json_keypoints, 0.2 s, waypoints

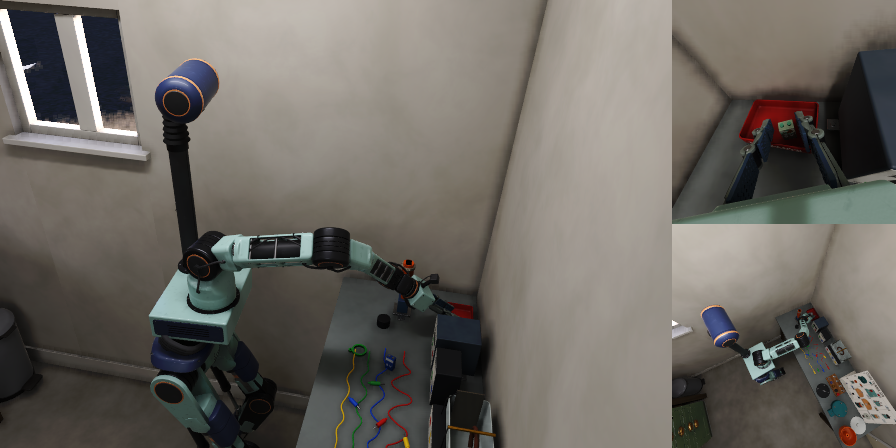R 745 218 67, 76 23 -60, 29 -96 0, 40. Base. Camera 473 -1111 1186, -8 85 -52, 99 12 4
{"arm": {"points": [653.2, 190.8, 139.9, 736.1, 247.1, 67.2, 753.5, 189.3, 67.5]}, "base": [0.0, 0.0, 0.000]}

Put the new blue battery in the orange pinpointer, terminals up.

{"arm": {"points": [634.5, 184.8, 155.0, 715.5, 243.6, 82.3, 734.7, 186.3, 82.5]}, "base": [-0.1, 0.0, 0.000]}
